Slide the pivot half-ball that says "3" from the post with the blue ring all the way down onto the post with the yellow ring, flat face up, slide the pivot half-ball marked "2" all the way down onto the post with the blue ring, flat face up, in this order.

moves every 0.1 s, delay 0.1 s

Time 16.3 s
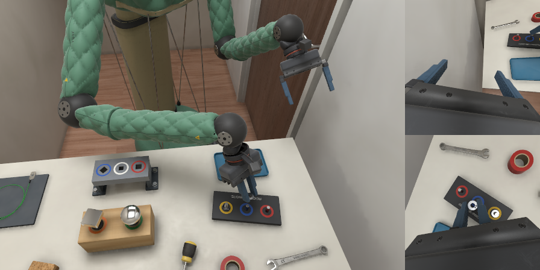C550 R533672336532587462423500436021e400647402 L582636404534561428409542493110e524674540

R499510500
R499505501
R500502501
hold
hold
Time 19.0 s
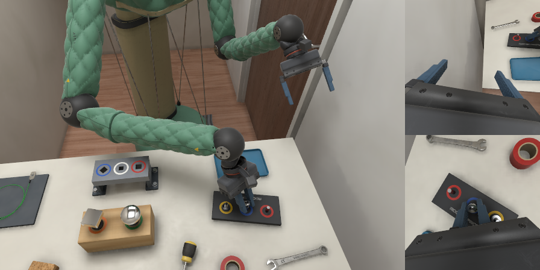C550 R533681336531587463423500436021e400648403 L582636404534561428409542493110e524674540

R500495503515500508500
R500497504516500508500e529494490
R499497504517500508500e530494491
R498497503517500509500e531493490
R498497503516500509500
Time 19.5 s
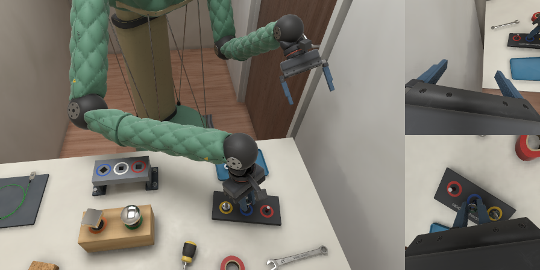C550 R533680337517598490423507437021e412644398 L582636404534561428409542493110e524674540

R499498504517500509500e528485486
R499498503516500508500e523478481
R499498502514500507500e520477481
R498500502509500505500e514484486
R499501502e507491492
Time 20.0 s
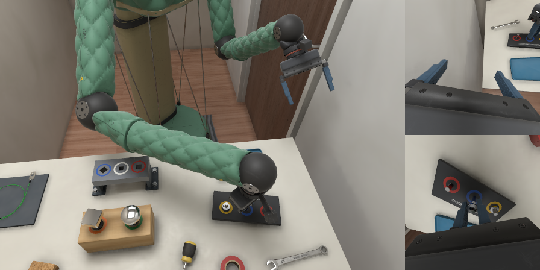C550 R532680337502598517421512440021e421635390 L582636404534561428409542493110e524674540

R500502501e505495496
Re506498499
R500499501
R500499502
hold
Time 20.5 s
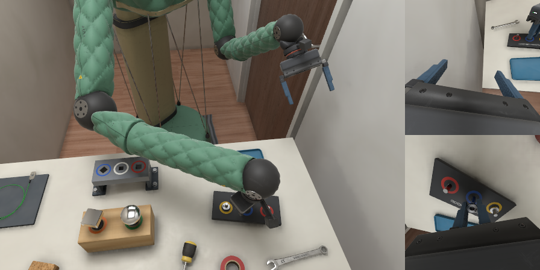C550 R532682338501598519421513440021e421634389 L582636404534561428409542493110e524674540

hold
R499499501
R499500502
R499501502
R500500501
hold
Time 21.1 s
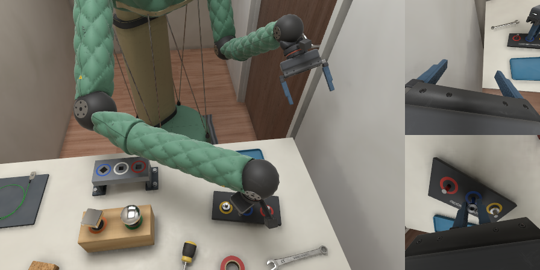C550 R532683338501598519421513440021e420635389 L582636404534561428409542493110e524674540

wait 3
R500499502
hold
R500500501
R500500501
R500501502
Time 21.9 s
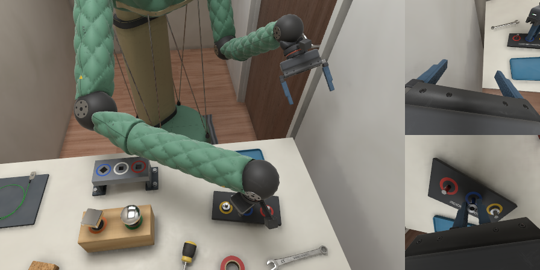C550 R532683338501598519421513440021e421635389 L582636404534561428409542493110e524674540

R500501502
R500501501
hold
hold
hold
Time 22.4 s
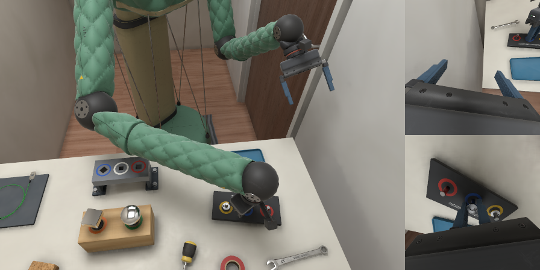C550 R532684338501598519421513440021e421635389 L582636404534561428409542493110e524674540

R500497502500500500510
hold
hold
hold
hold
R500496499494499500509
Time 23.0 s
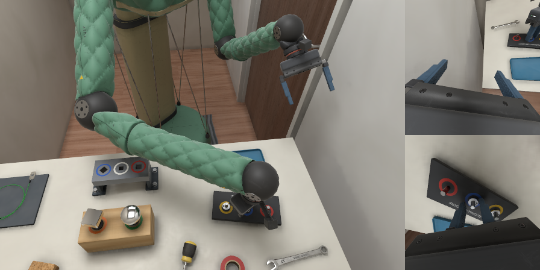C550 R532684338501598519421513440031e421635389 L582636404534561428409542493110e524674540

R500493497489498500500
R500492497487498501500
R500492497488498501500
R501495499493499501500
R501497500497500500500
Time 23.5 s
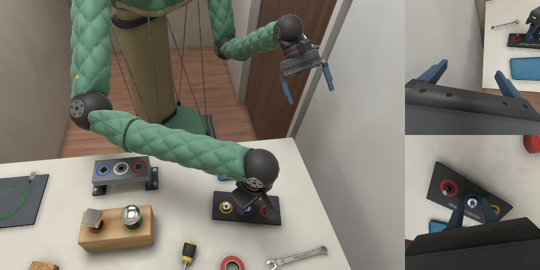C550 R532682336500600501423501436040e417633388 L582636404534561428409542493110e524674540

hold
hold
R499490502500500500510
R499481502
R498473503497500498500
